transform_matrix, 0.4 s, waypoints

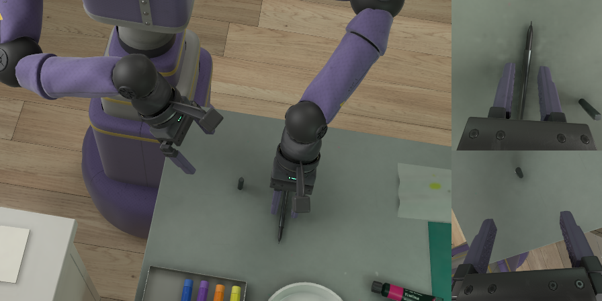R 321 161 113, 14 54 -83, 97 -24 0, 68. L 366 320 29, 45 -1 -89, -2 -100 1, 24. Camera 790 234 1076, -44 -3 -90, -16 99 5
right matrix: 0.198 0.971 0.136 0.321 0.805 -0.240 0.542 0.161 0.559 0.002 -0.829 0.113; gripper: 0.068
left matrix: 0.892 -0.018 0.452 0.366 -0.013 -1.000 -0.013 0.320 0.453 0.006 -0.892 0.029; gripper: 0.024

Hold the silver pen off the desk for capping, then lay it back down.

right matrix: 0.199 0.971 0.135 0.321 0.805 -0.240 0.542 0.161 0.559 0.001 -0.829 0.113
left matrix: 0.890 -0.017 0.456 0.366 -0.014 -1.000 -0.010 0.320 0.456 0.003 -0.890 0.013
